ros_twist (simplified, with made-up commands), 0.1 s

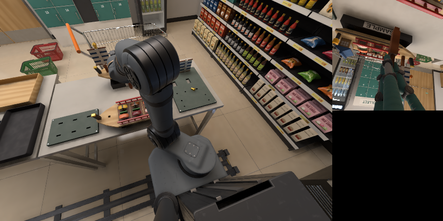R 595 200 242, 71 0 -70, -60 51 -61, 16. Base. Camera 5 149 727, 50 -16 -85, -30 -95 0

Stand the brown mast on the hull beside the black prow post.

twist: {linear: {x: -0.112, y: 0.198, z: -0.046}, angular: {x: -0.01, y: -0.01, z: -0.05}}
gripper: {position: 0.001}
cmd_vel: {linear: {x: 0.000, y: 0.000}, angular: {z: 0.00}}
